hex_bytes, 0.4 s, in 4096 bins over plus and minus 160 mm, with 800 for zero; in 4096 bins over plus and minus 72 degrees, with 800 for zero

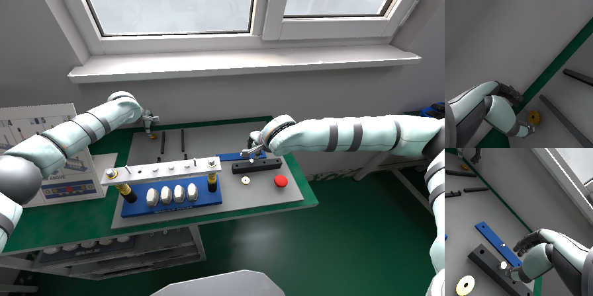R 113 444 363, 0 100 0, -13 0 99, 31, tips 13 17 105, 20 62 106, 5 61 106. L -278 489 518, 0 100 0, 13 0 -99, 44, tips 13 -11 105, 20 -67 105, 5 -67 105. Base. Head -9 41. Camera 550, 2 76 65, 100 -2 0

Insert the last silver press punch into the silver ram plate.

8107EF934800800800DD27FF85D7F67FB7947FC80079A7FC800800800800800800767800800800800800800800800800800800800800800
